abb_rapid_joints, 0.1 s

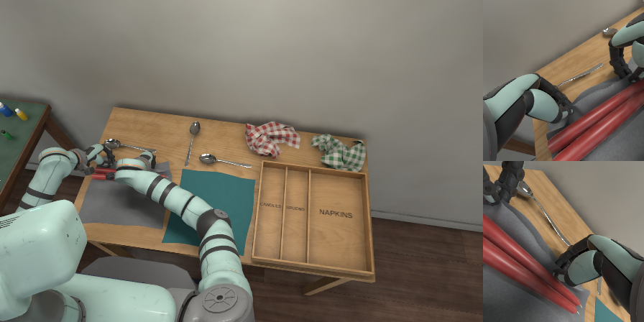R joints 54 -1 -57 71 34 -96 99, 494 101 12, 1 0 -100, 100 0 1, 4, tips 13 32 104, 18 48 105, 3 49 105. L joints 14 25 -5 107 56 -80 45, 490 227 34, 3 -34 -94, -100 1 -3, 0, tips 13 -36 103, 16 -47 105, 4 -44 104. Torso joints 269. Base. Camera 56 -245 985, 47 3 -88, 13 -99 3
T_ROB_R: MoveAbsJ [53.6,-0.6,-56.8,71.4,34.2,-96.5,99.4], vmax, fine, tool0;
T_ROB_R: g_MoveTo 3.9;
T_ROB_R: Set_thumb [13.0,32.0,103.5];
T_ROB_R: Set_index [17.6,48.1,104.6];
T_ROB_R: Set_middle [3.3,48.8,104.6];
T_ROB_L: MoveAbsJ [13.8,25.4,-4.9,106.7,56.2,-80.3,45.1], vmax, fine, tool0;
T_ROB_L: g_MoveTo 0.0;
T_ROB_L: Set_thumb [12.9,-35.5,103.2];
T_ROB_L: Set_index [15.8,-47.0,104.8];
T_ROB_L: Set_middle [3.9,-43.9,103.8];
Set_torso [268.8];
Set_base [0.0,0.0,0.0];

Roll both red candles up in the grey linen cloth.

T_ROB_R: MoveAbsJ [53.6,-0.6,-57.0,71.0,34.2,-96.2,99.2], vmax, fine, tool0;
T_ROB_R: g_MoveTo 0.0;
T_ROB_R: Set_thumb [14.0,39.0,101.5];
T_ROB_R: Set_index [17.6,44.1,103.6];
T_ROB_R: Set_middle [3.3,46.8,104.6];
T_ROB_L: Set_thumb [16.4,-60.2,89.7];
T_ROB_L: Set_index [16.8,-29.2,96.1];
T_ROB_L: Set_middle [4.2,-37.3,100.1];
